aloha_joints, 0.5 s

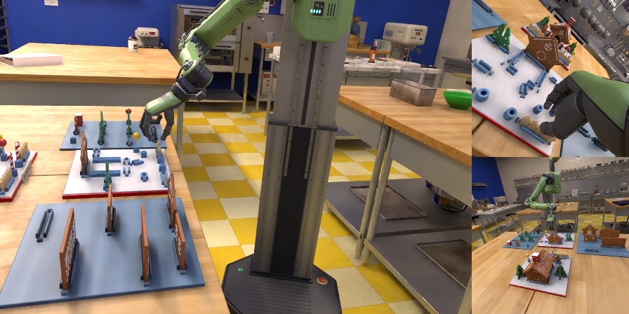R joints -25 46 117 -88 87, 308 -452 80, -7 -10 -99, 39 -92 6, 22, tips 15 28 124, 24 65 125, 6 66 126, -10 40 66. Torso joints 901. Base. Camera 1402 -108 471, -93 -9 -36, -12 99 8
[-0.434, 0.803, 2.034, -1.540, 1.516, 0.23, 0.015, 0.028, 0.124, 0.024, 0.065, 0.125, 0.006, 0.066, 0.126, -0.010, 0.040, 0.066, 0.901, 0.000, 0.000, 0.000]

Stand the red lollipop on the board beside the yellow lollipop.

[-0.047, 0.743, 1.799, -1.687, 1.230, 0.23, 0.015, 0.028, 0.124, 0.024, 0.066, 0.125, 0.006, 0.066, 0.126, -0.010, 0.040, 0.065, 0.901, 0.000, 0.000, 0.000]
